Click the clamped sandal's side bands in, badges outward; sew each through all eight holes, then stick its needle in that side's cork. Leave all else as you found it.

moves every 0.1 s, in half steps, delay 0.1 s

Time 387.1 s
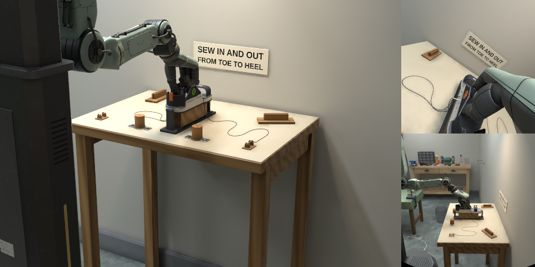C519 R487620696505600508556490583000t519542648i521570650m508553590r486549580e431564587

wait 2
Rt500502500i500496500
Rt500504500i500495500
Ri501495500
Rt500505500i501494500
Rt500505500
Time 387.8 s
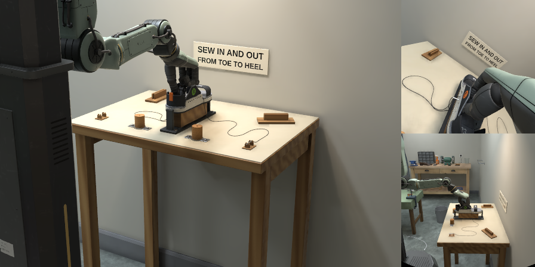C519 R487620695504600508556491583000t519544649i522566651m508553590r486549580e431564587

Rt500506500
Rt500503499m500500499
R499504502500500500500m500500498r500500498
Rt500504498i501494498m500500497
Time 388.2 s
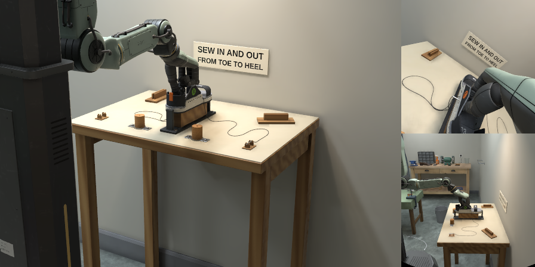C519 R487620695504600508556491583000t520545650i522565651m508553590r486549580e431564587

Rt500505499r500500498
hold
hold
hold
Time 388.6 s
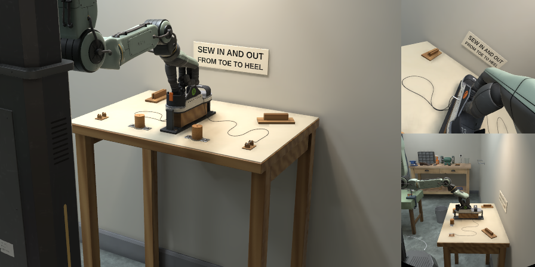C519 R487620696504600508556491583000t519546649i522563650m508553587r486549578e431564587

hold
hold
R500502500
hold
R503500499
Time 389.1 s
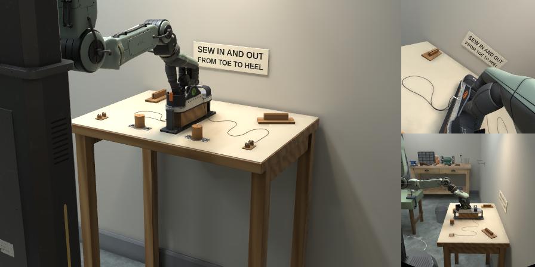C519 R487620695504600508556491583000t519546649i522564651m508553587r486549577e431564587

R505500498
R505500498
R505498498
hold
